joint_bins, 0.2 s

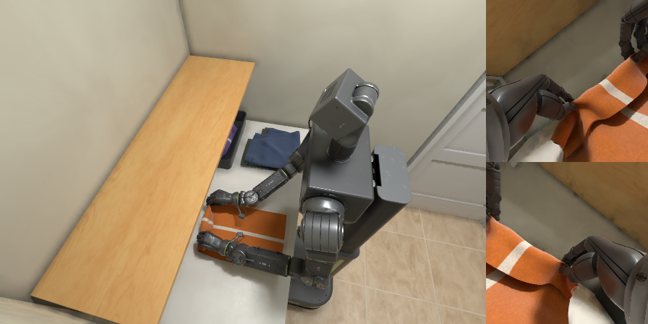R joints 6 10 -50 82 -85 -39 107, 504 6 67, 73 17 -67, 67 4 74, 0, tips 15 36 102, 18 50 106, 6 48 106, -11 40 102, -23 42 92. L joints -15 3 -3 94 -42 9 49, 492 162 66, 72 -18 -67, -67 5 -74, 0, tips 16 -36 103, 19 -50 108, 1 -44 106, -10 -38 102, -23 -40 91. Torso joints 841. Base. Camera 197 485 1134, 16 -57 -81, -97 -24 -3

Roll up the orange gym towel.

131 126 128 122 127 129 130 0 128 128 128 128 128 128 128 128 128 128 128 128 128 128 128 132 129 127 123 128 127 128 0 128 128 128 128 128 128 128 128 128 128 128 128 128 128 128 128 128 128 128
